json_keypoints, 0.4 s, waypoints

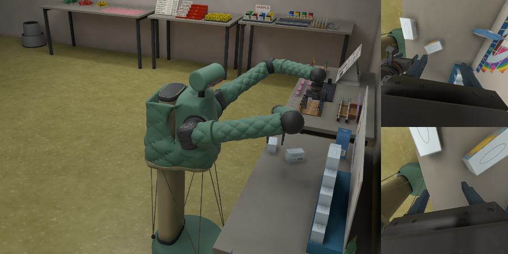R 487 224 129, 0 -1 -100, 100 5 0, 79. L 682 332 353, 0 0 -100, 100 -7 0, 79. Base. Camera 680 -1992 1334, -29 84 -46, 94 33 1
{"right": {"points": [487.0, 225.2, 249.4, 437.7, 221.8, 129.3, 536.8, 226.5, 129.5]}, "left": {"points": [682.0, 332.9, 472.9, 731.5, 329.0, 352.9, 632.5, 335.9, 352.9]}, "base": [0.0, 0.0, 0.000]}

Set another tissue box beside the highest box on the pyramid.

{"right": {"points": [462.7, 357.2, 227.3, 413.3, 353.2, 107.3, 512.3, 360.2, 107.4]}, "left": {"points": [674.8, 364.5, 468.7, 724.3, 361.1, 348.7, 625.2, 368.0, 348.8]}}
